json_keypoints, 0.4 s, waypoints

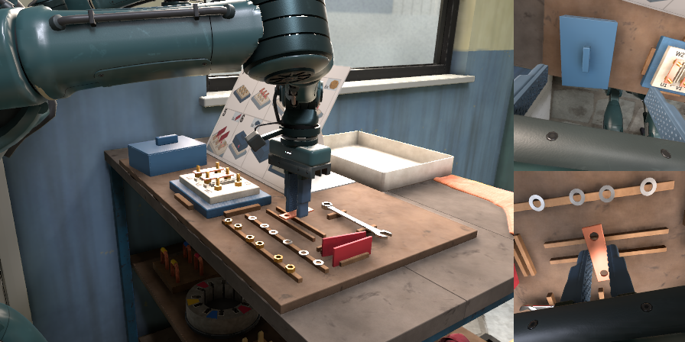R 524 -136 51, 0 0 -100, -9 100 0, 18. L 499 320 266, 0 0 -100, 0 -100 0, 110. Base. Camera 79 -711 355, 50 81 -31, 85 -53 0
{"right": {"points": [524.5, -135.7, 171.4, 525.9, -155.2, 51.5, 522.3, -116.9, 51.3]}, "left": {"points": [498.6, 320.4, 385.7, 498.6, 255.4, 265.7, 498.6, 385.4, 265.7]}, "base": [0.0, 0.0, 0.000]}

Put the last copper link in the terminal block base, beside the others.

{"right": {"points": [510.7, -93.7, 222.9, 511.2, -110.8, 102.9, 509.5, -77.3, 102.8]}, "left": {"points": [498.4, 320.6, 385.6, 498.4, 255.6, 265.7, 498.4, 385.6, 265.6]}, "base": [-0.1, -0.2, 0.000]}
